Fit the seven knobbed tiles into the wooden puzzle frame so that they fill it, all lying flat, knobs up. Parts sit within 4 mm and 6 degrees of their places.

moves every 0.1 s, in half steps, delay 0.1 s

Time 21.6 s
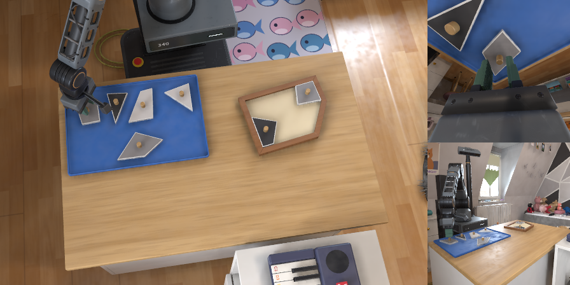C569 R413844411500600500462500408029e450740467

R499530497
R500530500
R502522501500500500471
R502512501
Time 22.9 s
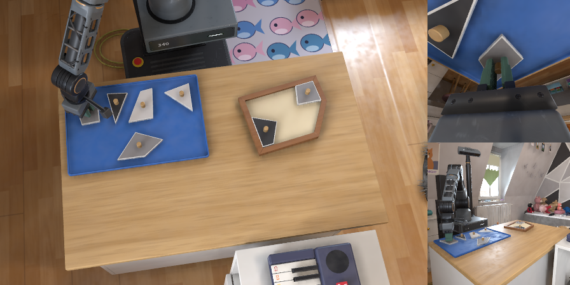C569 R412851411500600500462500408013e448743464

R512458500500518500500
R525446501500538500500
R553448502500550500500
R581460503502558501500
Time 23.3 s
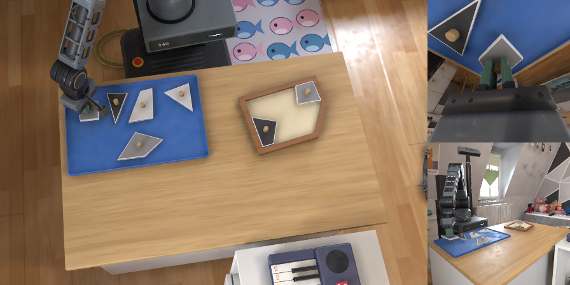C569 R414842411500600500449500414013e452739468

R597478504502560501500
R602490502500562500500
R602498502500562500500
R602502502500560500500
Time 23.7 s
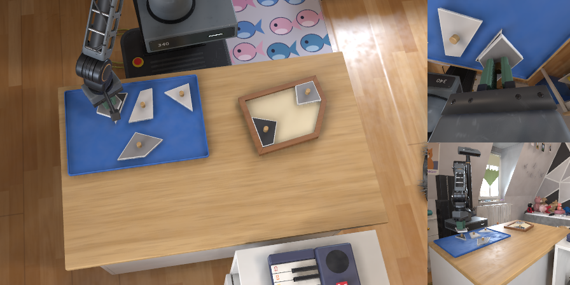C569 R434836411499600500416499445013e462734474

R602502502500560500500
R605502502499562497500
R605502502498562499500
R602504502500562500500
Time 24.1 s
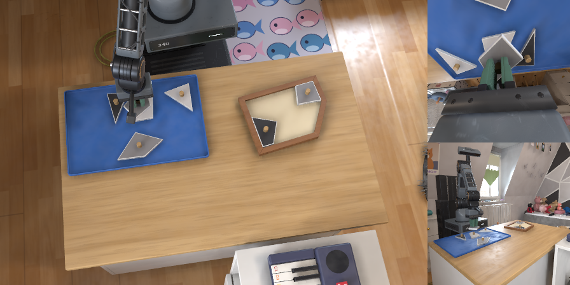C569 R456836412500600500401500488013e470732477

R602504502500562500500
R603502501501560498500
R605502502499560497500
R605504502498562499500
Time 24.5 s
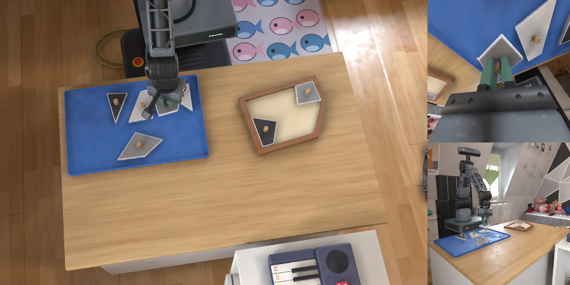C569 R478836412499600500406499534013e476731477

R603504501500562500500
R603504501500560500500
R603504501500560500500
R605502502498562499500
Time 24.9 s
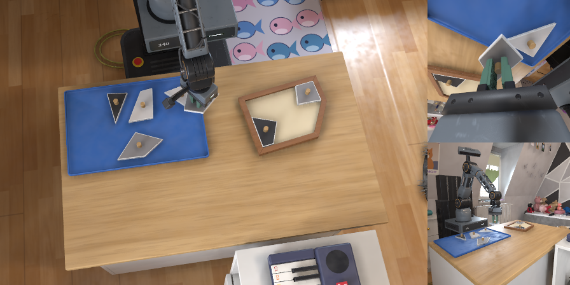C569 R497836412499600500427500569013e484733476

R605504502499562497500
R605504502501562498500
R603508501500562500500
R600512501500562500500
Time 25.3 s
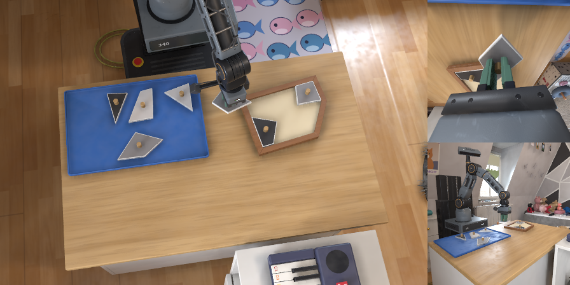C569 R519836413500600500466500594013e492735473

R589522501498562499500
R573532501498558499500
R545536500500542500500
R522534499500526500500
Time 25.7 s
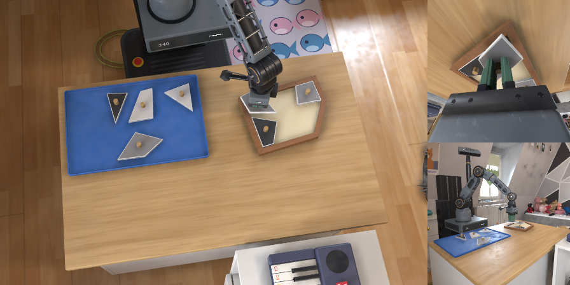C569 R540839413500600500512500599013e502741469

R507524500498512499500
R503514499
R503508499500500500500
hold
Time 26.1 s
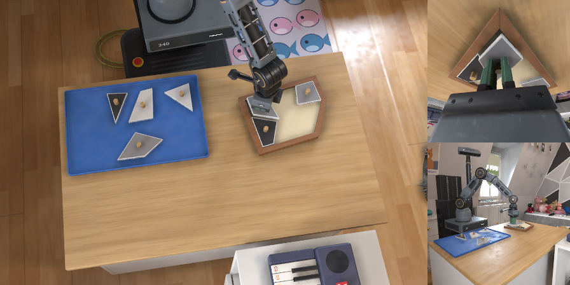C569 R544844413500600500529500596013e505743467

hold
hold
R503506499
R503508499
R503510499
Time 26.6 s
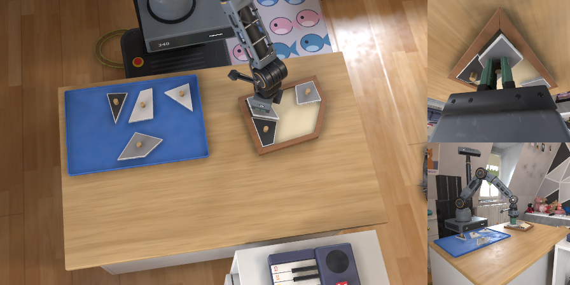C569 R544845413500600500529500596013e505744466

R503510499
R502512501
R502512501
R497510501
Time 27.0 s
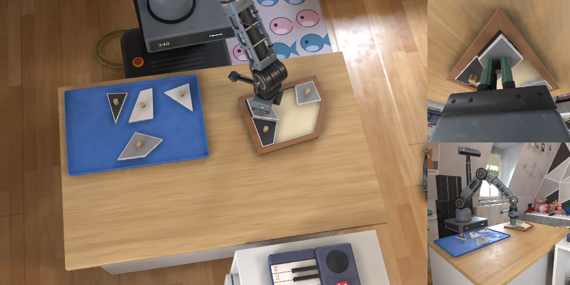C569 R544847413500600500528500596013e506745465

R494508501
R494506501
R497506501500500500516
hold
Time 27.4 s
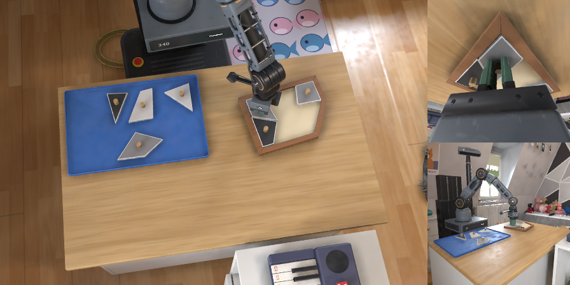C569 R543848413500600500529500596013e505745465

hold
hold
hold
hold
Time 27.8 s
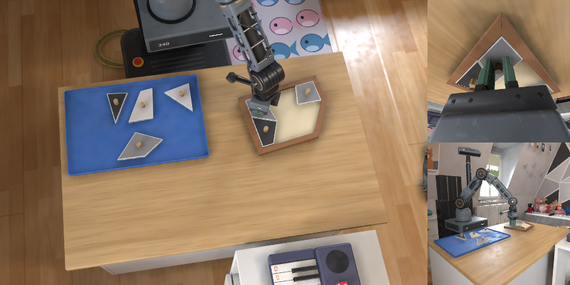C569 R543849413500600500529500596024e505745465

hold
hold
R503490499
R498478499
R478468501
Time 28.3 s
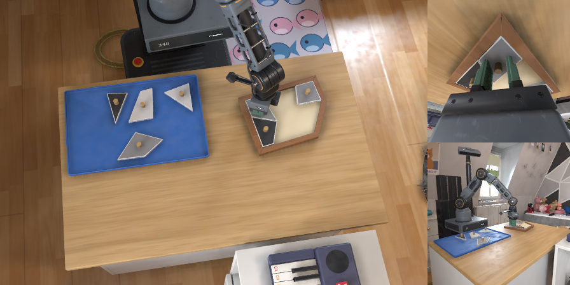C569 R543848413500600500529500596029e505744465

R456464503
R428472502
R407484501
R397494502
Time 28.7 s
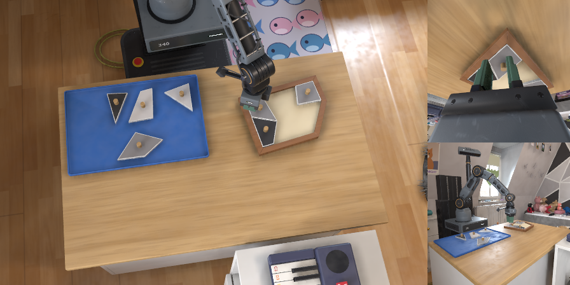C569 R533840414500600500529500596029e498739470

R395500503
R395502503
R394502504502500501500
R392502503
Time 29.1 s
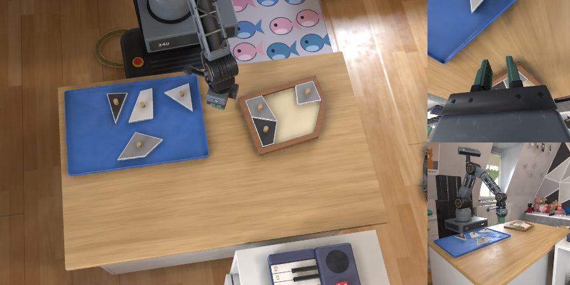C569 R509839414501600500529500596029e487734474

R393504502
R395504503
R395502503
R395502503
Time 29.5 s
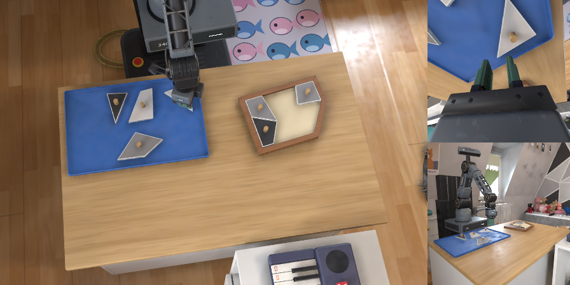C569 R485840415501600500529500596029e479732476

R397506502
R407510501
R422514501
R446518499
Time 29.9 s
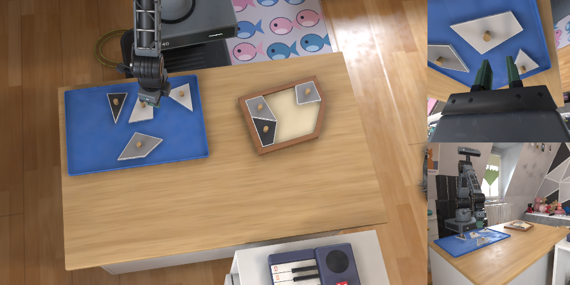C569 R465840415501600500529500596029e471732477

R469522500
R487516499
hold
hold
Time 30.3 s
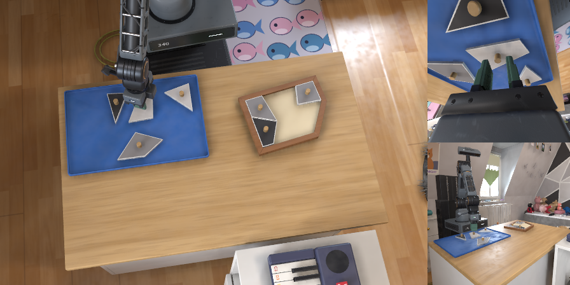C569 R454844415500600500529500596029e468733474

hold
hold
hold
R502516501500498500500
R502530501
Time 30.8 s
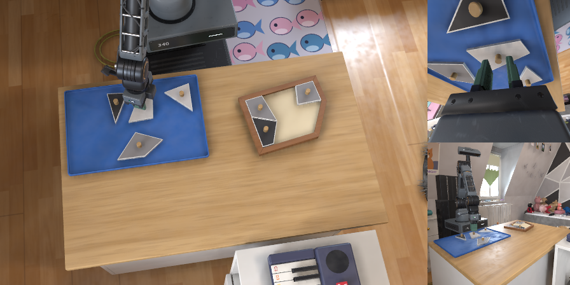C569 R454844415500600500528500596029e468733474

R503532499
R503526499500500500471
R503518499
R502510501
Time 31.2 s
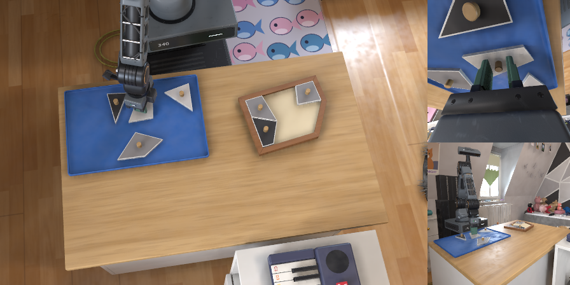C569 R454850415500600500528500596029e467735470

R502504501
hold
hold
hold
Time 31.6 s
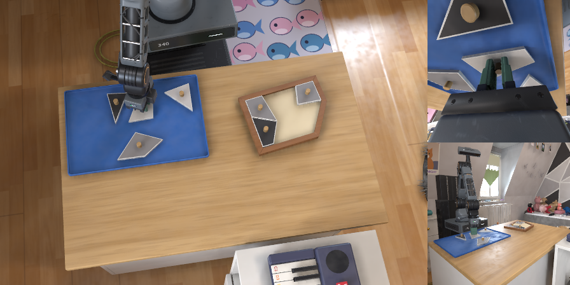C569 R454851415500600500528500596013e467736469

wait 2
R503490499
R504476500500498500500
R514458500500480500500
R529446499500460500500
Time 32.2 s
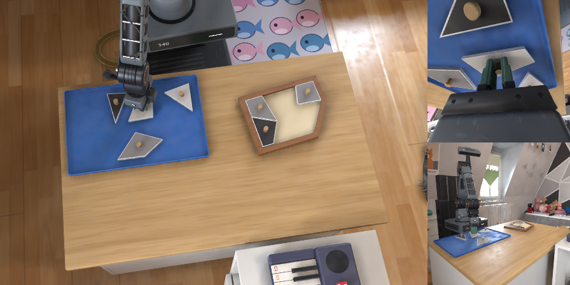C569 R454848415500600500527500596013e468734471

R554450496500446500500
R576464495500440500500
R589480494502438501500
R593492494500438500500
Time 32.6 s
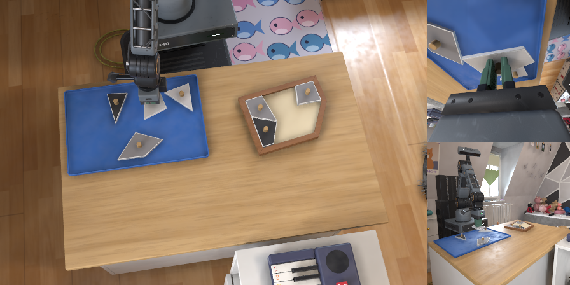C569 R465837415500600499490501599013e472731478

R596500494501436498500
R596502494501436498500
R596504494501438498500
R596504494501438498500
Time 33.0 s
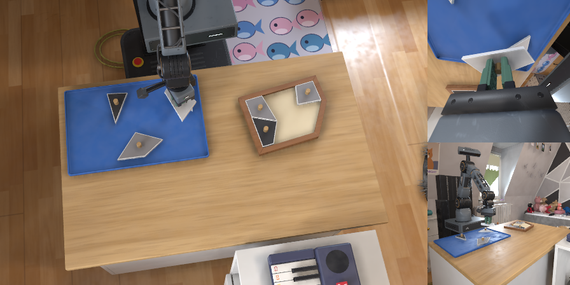C569 R485836413500600500445500583013e479731478

R596504494501436498500
R596504494500436500500
R594504493500438500500
R594504493501438498500
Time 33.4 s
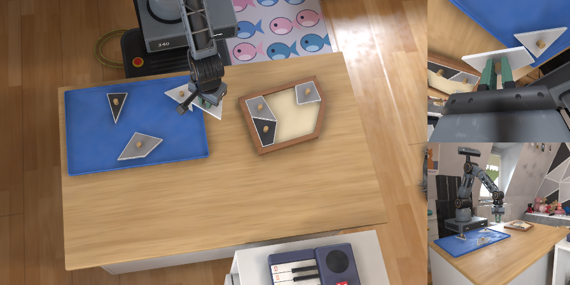C569 R503836412500600500415500553013e486733474

R596504494501438498500
R596504494501436498500
R597502492500436500500
R594502493500438500500
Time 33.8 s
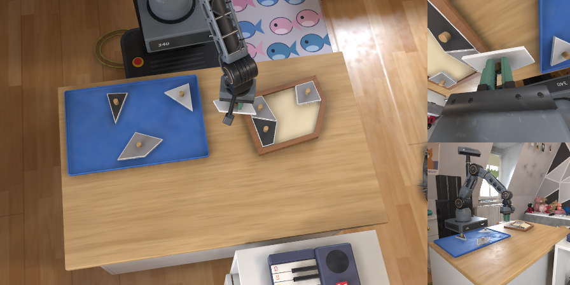C569 R524836411500600500400500508013e495737470

R594504493501438498500
R594504493501438498500
R596504494500438500500
R596504494498438499500
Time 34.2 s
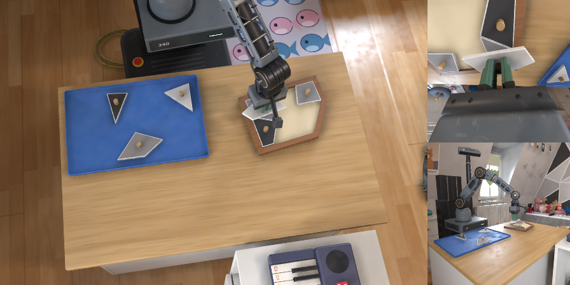C569 R547836409500600500410500456013e505743466

R594506493499438497500
R591510493501436498500
R586522495500436500500
R574532494500440500500
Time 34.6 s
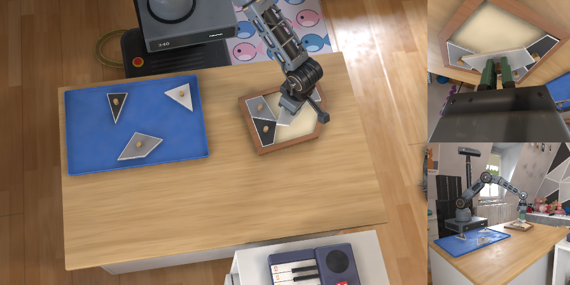C569 R567837407500600500441500419013e515753463

R547536496500456500500
R523534498500474500500
R506524499498488499500
R503512499
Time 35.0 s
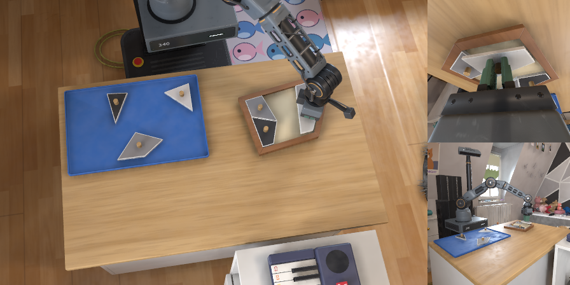C569 R578843407499600500470500405013e523762460

R503506499
hold
hold
hold
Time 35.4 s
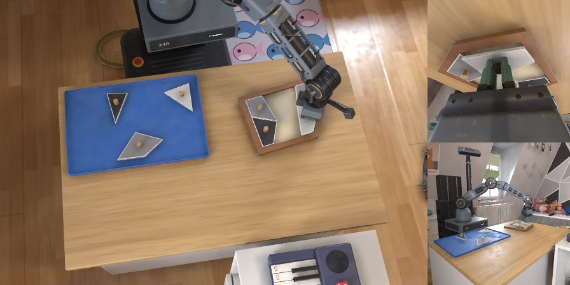C569 R578845407500600499473499404013e523763460

R501502503
R500504504
R501506503
R503506499
R503508499
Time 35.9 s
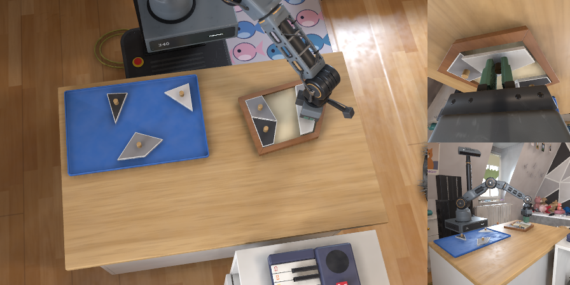C569 R578845407500600499473499404013e523762460

R503510499
R502512501
R504512500
R507510500
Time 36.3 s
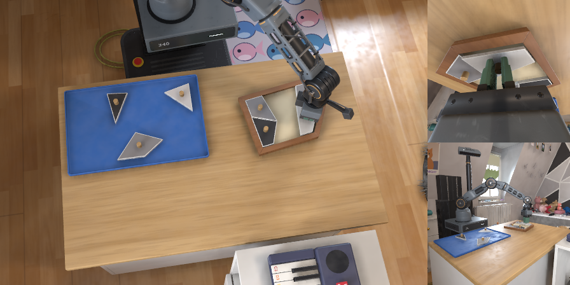C569 R578847407500600499473499404013e523763460

R509508501
R509506501
R507506500500500500516
hold
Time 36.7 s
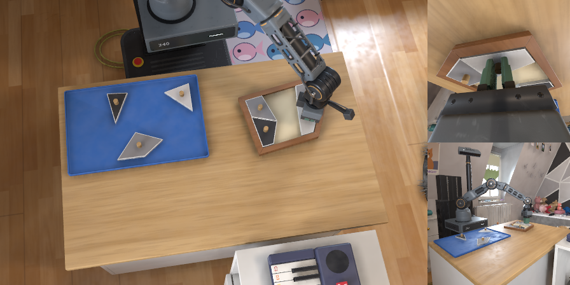C569 R579848407500600499473499404013e524764460

hold
hold
hold
hold
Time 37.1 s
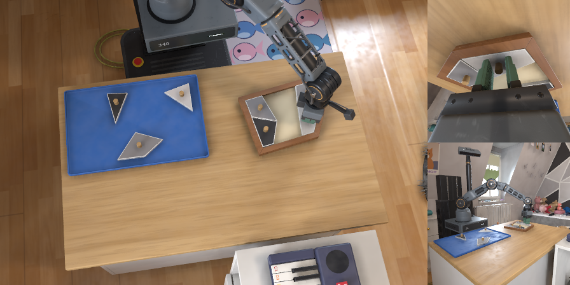C569 R579849407500600500473500404029e524764460

hold
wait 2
R503492499
R500480500
R486468500
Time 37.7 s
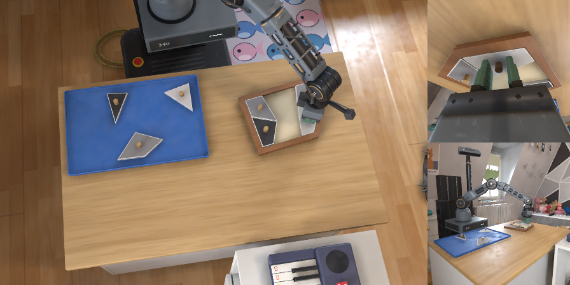C569 R579847407500600500473500404029e524764460

R463464503500504500500
R434470504500506500500
R410484505502506501500
R397494506502506501500
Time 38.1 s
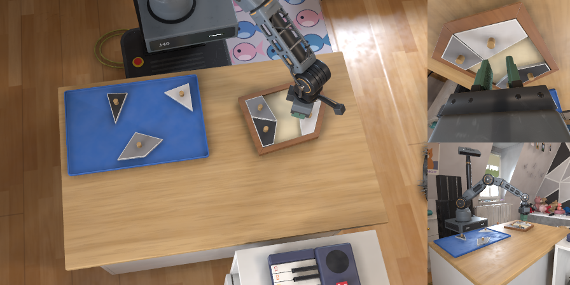C569 R568840408500600499470500404029e518755462

R396498508500506500500
R396502508500506500500
R396502508502506501500
R396502508501506503500
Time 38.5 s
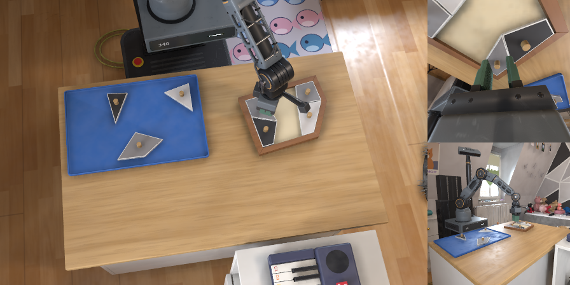C569 R544839410501600500466500406029e505744466

R396502508501508503500
R396504508502508501500
R394502507500506500500
R396502508499506502500
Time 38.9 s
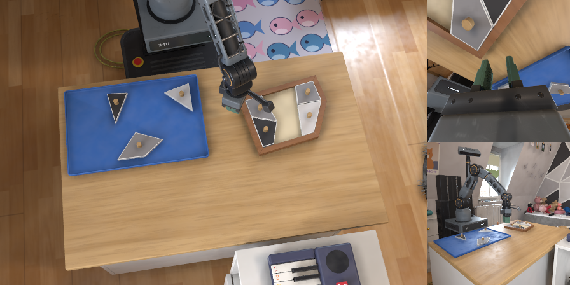C569 R521840412501600500461501408029e494737470

R396502508501506503500
R397502506502506501500
R397502506500506500500
R396502508499508502500
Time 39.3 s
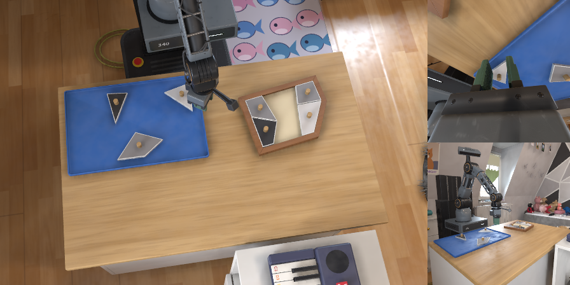C569 R500840413501600500457501410029e484733474

R394502507501508503500
R395502505501506503500
R395502505500506500500
R394502507500506500500
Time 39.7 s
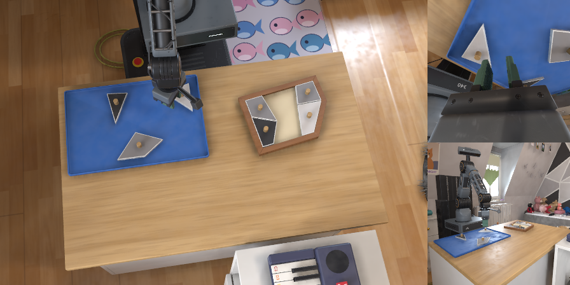C569 R474840415501600500452501412029e476732477

R395502505499506502500
R397502506501506503500
R398504505501508503500
R408508504499508502500
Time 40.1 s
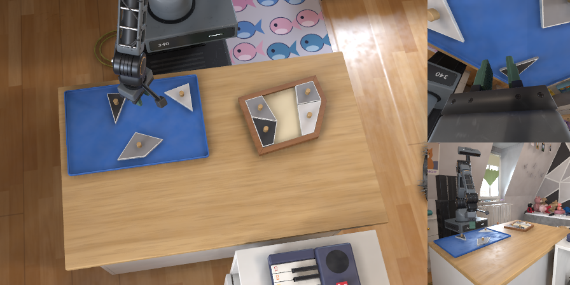C569 R453840417501600500449501414029e468732477

R422514503499506502500
R445518501
R467522500502502501500
R486516500
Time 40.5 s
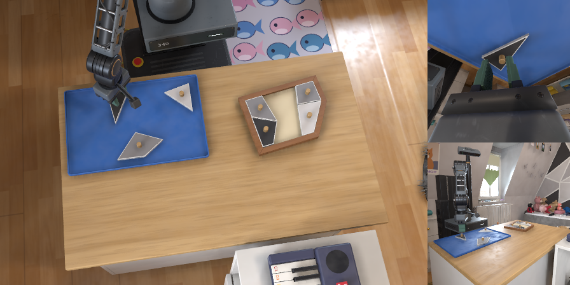C569 R435843418501600500445500417029e462733475

hold
hold
hold
hold
R503514499
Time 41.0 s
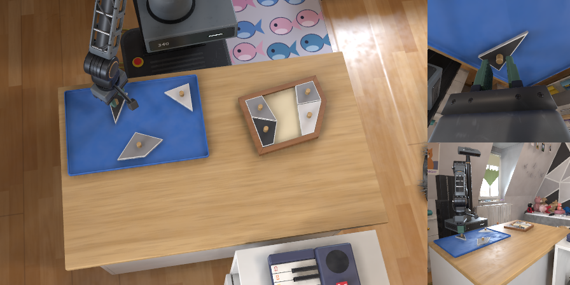C569 R434844418500600501445501417029e460734474

R501528498
R501532498
R500526500499502502471
R502518501
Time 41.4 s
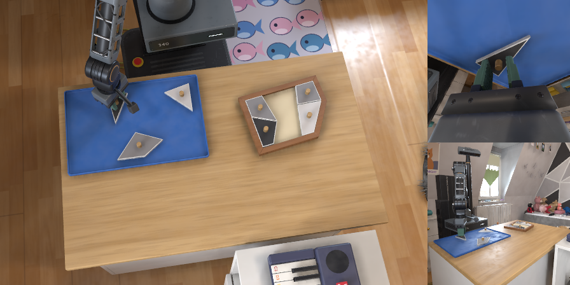C569 R434848418500600501445501417029e459736471

R504510500500500500500
R503504499
hold
hold
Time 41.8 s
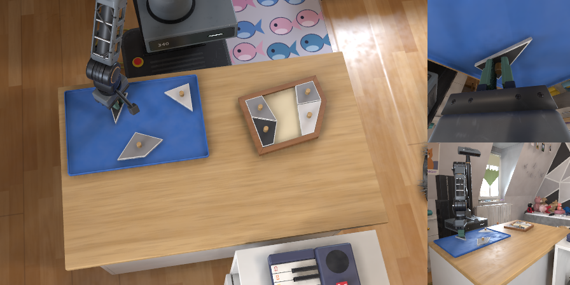C569 R434851418500600500444500417013e459737469

hold
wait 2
R502490501
R504476500
R513458501500510500500
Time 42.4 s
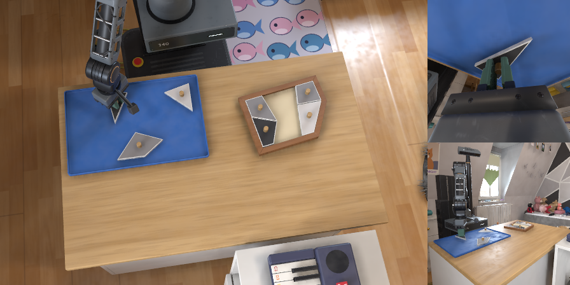C569 R434849418500600500444500417013e459736470

R527448503500522500500
R556450504500530500500
R585462504500532500500
R603478505502532501500
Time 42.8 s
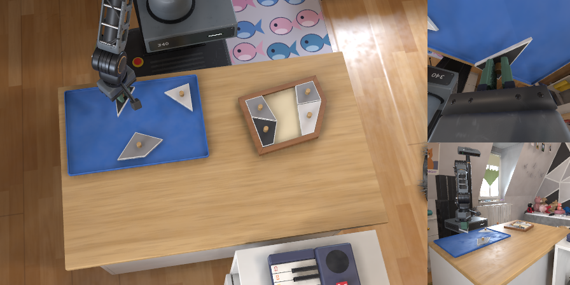C569 R440839418500600500433500426013e464732477

R609490507502534501500
R609500507500534500500
R609504507499534497500
R612502506499536497500
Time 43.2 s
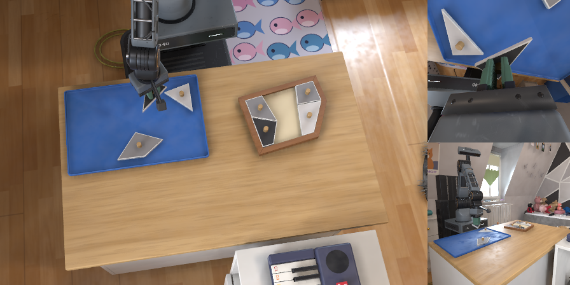C569 R465836419499600500415499448013e472730482

R612502506500536500500
R612504506500534500500
R610504505501534498500
R610504505501534498500
